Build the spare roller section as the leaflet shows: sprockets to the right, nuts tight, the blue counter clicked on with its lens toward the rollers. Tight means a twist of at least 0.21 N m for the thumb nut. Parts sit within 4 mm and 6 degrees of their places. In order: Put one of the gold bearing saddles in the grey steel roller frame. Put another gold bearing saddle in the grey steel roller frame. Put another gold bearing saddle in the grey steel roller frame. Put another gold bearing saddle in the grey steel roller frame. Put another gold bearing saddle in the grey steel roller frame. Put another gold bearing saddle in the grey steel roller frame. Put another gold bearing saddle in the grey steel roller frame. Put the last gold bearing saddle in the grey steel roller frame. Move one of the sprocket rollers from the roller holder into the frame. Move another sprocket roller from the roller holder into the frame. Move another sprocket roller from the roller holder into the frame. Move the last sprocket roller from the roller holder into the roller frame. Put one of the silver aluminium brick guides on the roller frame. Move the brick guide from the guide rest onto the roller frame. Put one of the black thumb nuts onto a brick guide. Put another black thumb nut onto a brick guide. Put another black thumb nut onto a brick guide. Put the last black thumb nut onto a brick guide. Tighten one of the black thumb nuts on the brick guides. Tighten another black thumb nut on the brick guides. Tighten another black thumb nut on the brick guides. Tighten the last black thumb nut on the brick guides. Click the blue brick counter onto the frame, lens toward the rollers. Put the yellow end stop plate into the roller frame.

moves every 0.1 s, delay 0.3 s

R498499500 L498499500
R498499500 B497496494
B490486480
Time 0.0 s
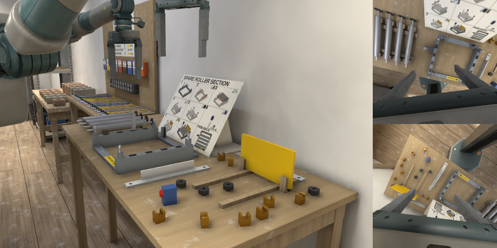C514 R495502461500600500418500558128e476438378 L440525539500600500582500442128e369477582

B481473462
B473463448
B470458442
B472461445
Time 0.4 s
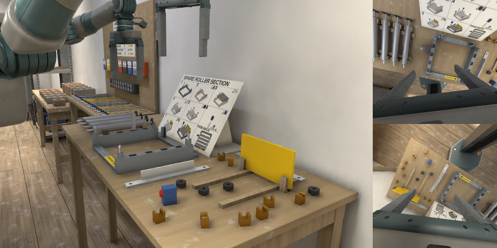C514 R497502449500600499422500562128e474438364 L446525530500600499578499438128e379477574

B478470457
B488484475
hold
hold
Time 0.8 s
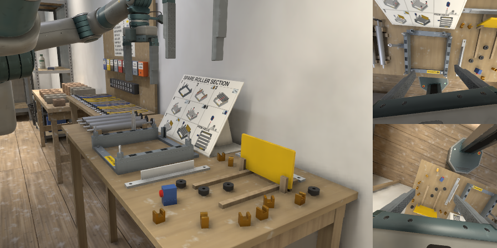C514 R502503406499600501431498573128e468438334 L463524493499600501569501427128e399477554

hold
hold
hold
hold
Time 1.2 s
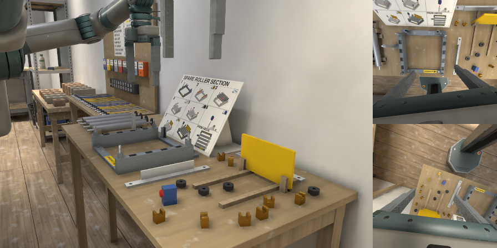C514 R501502404500600499433500574128e464437326 L464525492500600499567500426128e404478548

hold
hold
hold
hold
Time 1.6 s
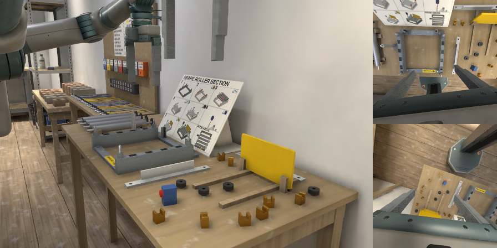C514 R501503401499600501433499574128e464438324 L464524489500600500567500426128e405477547

hold
hold
hold
R498500500
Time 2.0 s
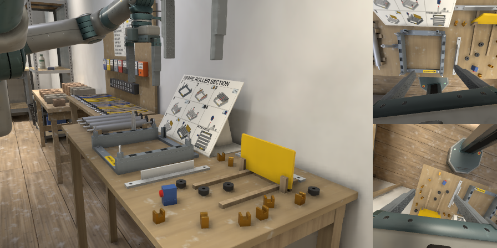C514 R501503401499600500433499574128e464438325 L464525490500600500567500426128e405477547

R500504498500502500500
R504511493500506500500e507512495
R507521487500510500500e510522490
R511531483499515500500e515533486
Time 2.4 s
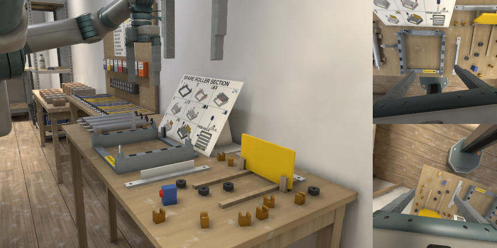C514 R501503401499600500433499575128e464438324 L464524490500600500567500426128e405477547

R512541481499518500500e518542484
R513549481499521500500e520550483
R511555483499522500500e521556484
R509559487499523500500e521561485
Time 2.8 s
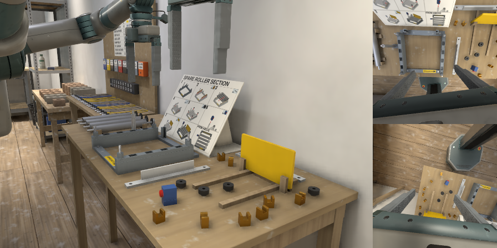C514 R505512397499600500445499583128e468447320 L464525490500600500567500426128e405478547

R507561492499523499500e521563489
R505559497500521499500e520563494
R502555502500519499500e518559497
R500548505500516499500e515553499
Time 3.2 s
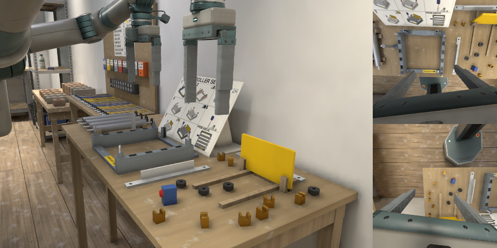C514 R509531392499600500468500595128e474466315 L464524490500600500567500426128e405477547

R498540507500514499500e513545502
R498530506500511499500e510536503
R497520505500507499500e507524503
Re504514502
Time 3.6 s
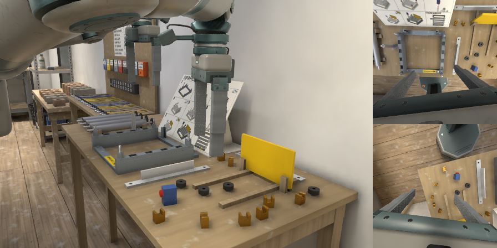C514 R510548393499600500487500599128e479484314 L464525490500600500567500426128e405477547

R498503501
hold
hold
hold
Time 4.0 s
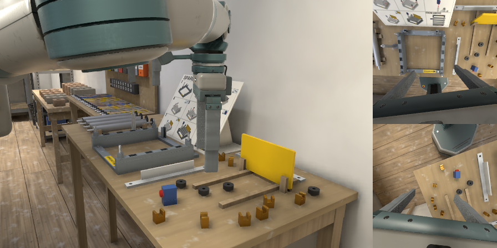C514 R509553394500600500493500600128e481489314 L464524490500600500567500426128e405477547

hold
R498498499
R497498499
hold
R497498499
hold
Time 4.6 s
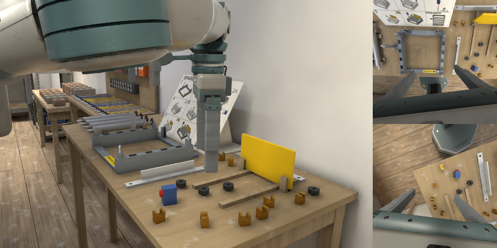C514 R509553394500600500493500600128e481489314 L464524490500600500567500426128e405478547

hold
hold
R498513499500500500460 L489500510500496500500e488490510
R498528499500500500460 L478501522500492500500e474477520
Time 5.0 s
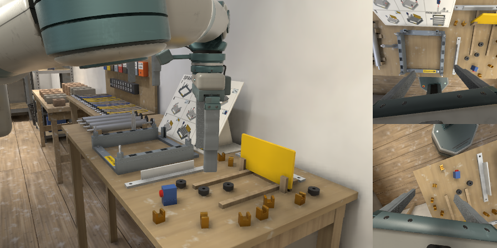C514 R509553394500600500493500600128e481488314 L464524490500600500567500426128e405478547

R498547500500500500460 L465502537500487500500e457474534
R498556500500500499460 L456502547500483500500e449481540
R498554500501500499460 L451503553500481500500e445493543
R498544500 L450503554500480500500e443500542
R498530500 L449504554500480500500e441505540
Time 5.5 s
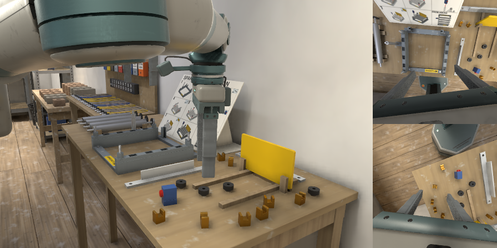C514 R509563394499600500493500600065e481490314 L458525497500600500573500432128e394471556

R498519500 L449504554500480500500e439506537
R499511500 L449504555500480501500e437508534
R499506499 L449504555500480501500e436508530
L449504555500480501500e435509526
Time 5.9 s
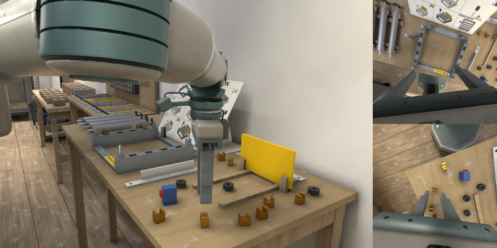C514 R509577394500600501493499600040e482493315 L442527515501600500587500450128e374471570

L449504555500480501500e434510522
L448503555500480501500e434511518
R499499500 L448503554500480501500e433512515
L449503554500480500500e433512511
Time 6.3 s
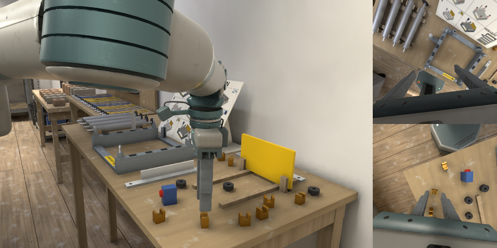C514 R509580394500600501493499600040e482493315 L426528533501600500596500471128e352474580

L449504554500480500500e434512507
L449505555501480500500e436514504
L449504555501480501500e439514501
L449504555501480501500e442513498
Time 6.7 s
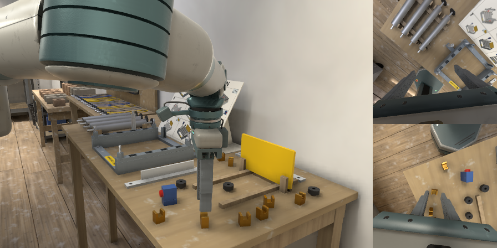C514 R509580394500600501493499600040e482494315 L412529548500600500600500490128e336476583

L449504555500480500500e444513495
L449504554500480500500e447513493
L450504553500481500500e453513492
L457504546501483501500e462509492
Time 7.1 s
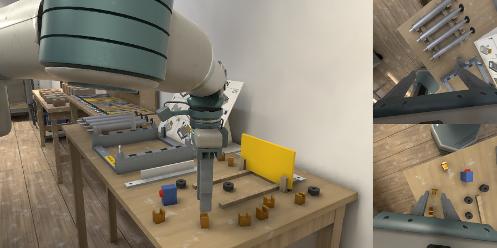C514 R509580394500600501493499600040e482494315 L394531569500600500599500516128e310482584

L465503537501487501500e471507493
L478501522501492501500
L489500511501496500500
L496499503
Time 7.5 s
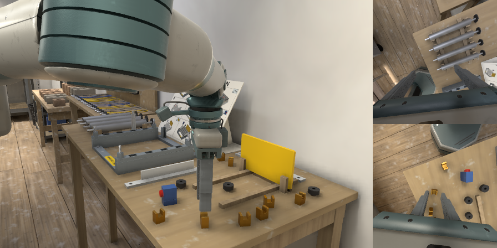C514 R509579394500600501493499600040e482494315 L379533585500600499593500536128e295485581

hold
hold
hold
hold
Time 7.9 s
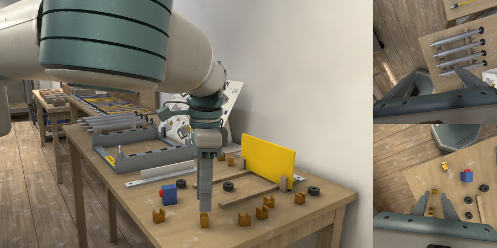C514 R509580394500600501493499600040e482494315 L375533590500600500591500541128e293486580

L499499499
L499498499
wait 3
R499508498499499500500
R500516497
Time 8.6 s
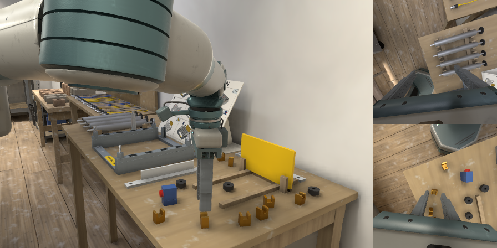C514 R509580394500600501493499600040e482494315 L375533590500600500591500541128e293486580

R500521497
R500518498
R500513499500500500500
R499509499
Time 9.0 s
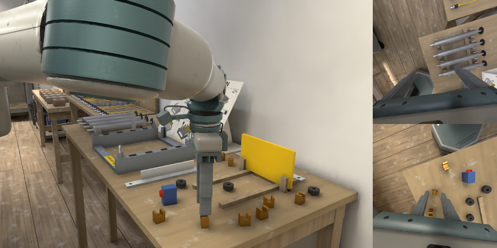C514 R509584394500600500492500600040e482497315 L375533590500600500591500541128e293486580

R499506499
hold
R499502499
hold
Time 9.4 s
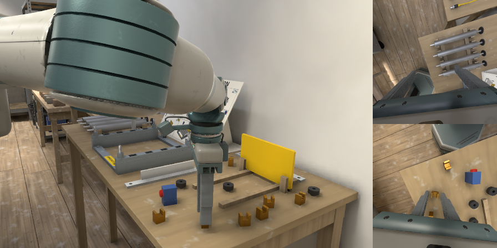C514 R509588394500600500492500600040e483500315 L375533590500600500591500541128e293486580

R499500499500500500471
hold
hold
hold
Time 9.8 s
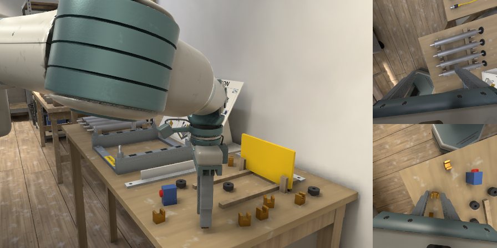C514 R509588394500600500492500600038e483500315 L375533590500600500591500541128e293486580

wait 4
R500499500
hold
hold
hold
R499485501500503500500
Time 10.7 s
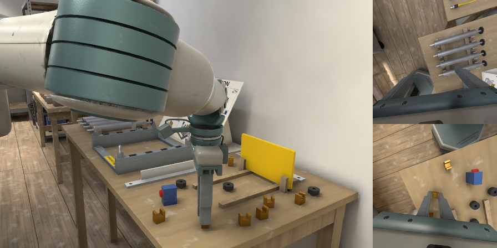C514 R509588394500600500492500600023e483500316 L375533590500600500591500541128e293486580

R497472504500507500500
R491461517500514500500
R482462532500519500500
R475471546500522500500e520588538
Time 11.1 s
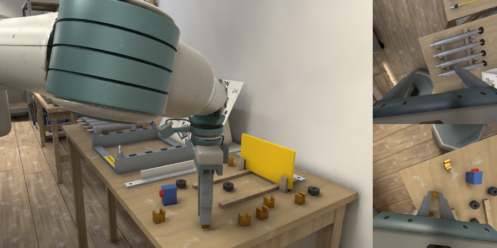C514 R509586394500600500494500600023e483500315 L375533590500600500591500541128e293486580

R472481555500522500500
R470488562500521500500e531578572
R468490566500521500500e534553578
R467490567500521500500e534528578
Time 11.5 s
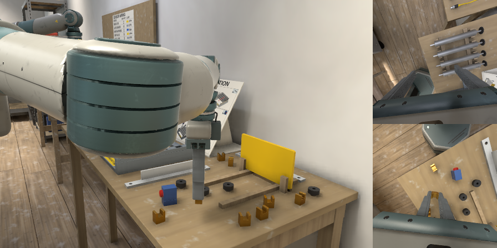C514 R504575404500600500514500599023e487520324 L375532590500600500591500541128e293486580

R467489567500521500500e534507576
R467490566501521500500e531496575 L498499499
R467490565501521500500e528488574
R467491565501521500500e525482574
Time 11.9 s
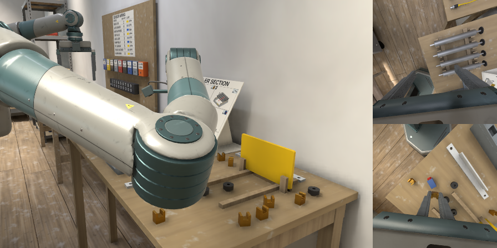C514 R494572425500600499537501593023e498534349 L375533590500600500591500541128e293486580

R467490565501521500500e522475573
R467491565501521500500e518469574
R467491565501522501500e513464574
R467493564501522501500e509461571
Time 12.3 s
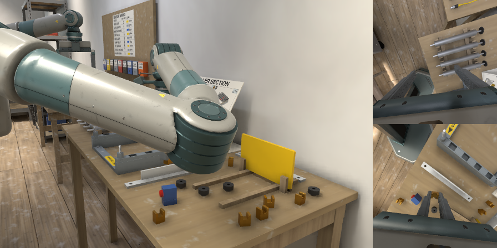C514 R484570447500600499558501581023e507529374 L375533590500600500591500541128e293486580

R469496561501522500500e504465567
R477507546501518500500e499481551
R485518527501513500500e497501528
R493519511502508501500
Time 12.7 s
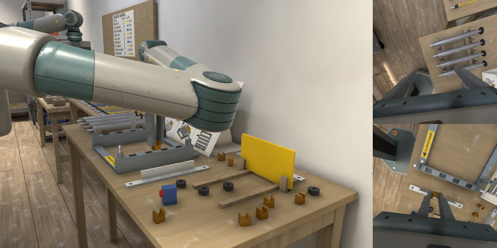C514 R475567466500600499574501567023e511520392 L375533590500600500591500541128e293486580

R498512502
hold
R500501499500500500500
hold
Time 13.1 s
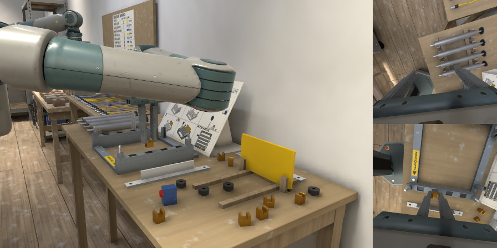C514 R469572478500600499585500553023e510517404 L375533590500600500591500541128e293486580

hold
hold
hold
hold
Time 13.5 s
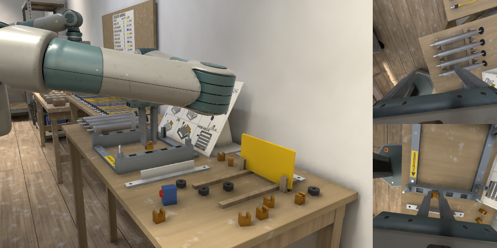C514 R469573478500600500585501553023e510517405 L375533590500600500591500541128e293486580

hold
hold
hold
R500499498
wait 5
R499501499
R499504499
R499507499
R499510499
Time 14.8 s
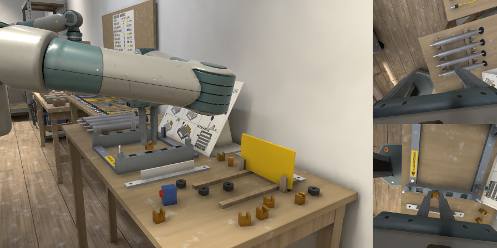C514 R469573478500600500585501553023e510517404 L375533590500600500591500541128e293486580

R500512499
R499514498
R500510498
R500506499501500499500
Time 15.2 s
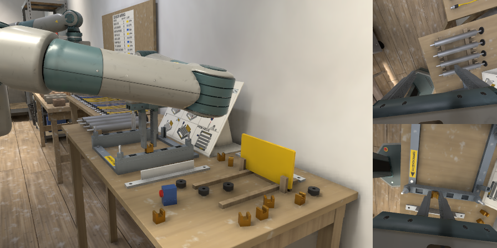C514 R469576478500600500585501553023e510519404 L375533590500600500591500541128e293486580

R500501499
hold
R500501499500500500500
hold
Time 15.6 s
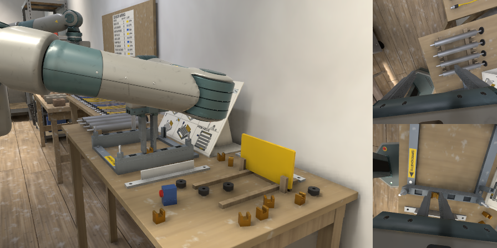C514 R469578478500600500585500553023e510521404 L375533590500600500591500541128e293486580

R500501499500500500510
hold
hold
hold
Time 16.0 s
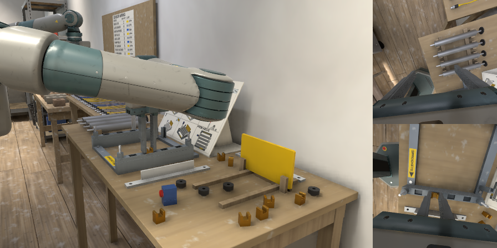C514 R469578478500600500585500553023e510521404 L375533590500600500591500541128e293486580

hold
hold
R500487499
R503474500500502500507
R516464503500504500500
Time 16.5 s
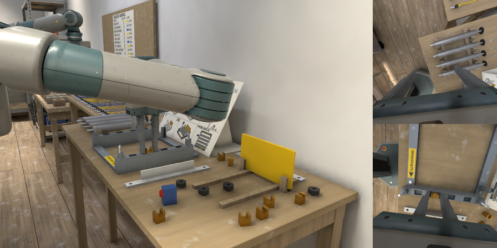C514 R469579478500600500585500553033e510521404 L375533590500600500591500541128e293486580

R531464507500506500500
R547475511500507500500
R557489513500507500500
R564501514500507500500
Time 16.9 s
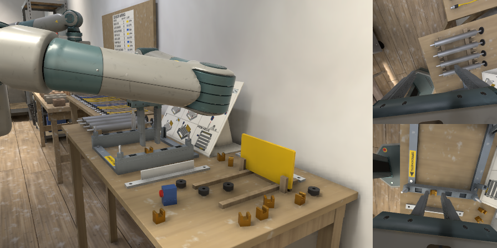C514 R473570479500600500587500550040e511516404 L375533590500600500591500541128e293486580

R566506515501506500500
R567507516501506499500
R566507516501506499500
R566507516500506499500
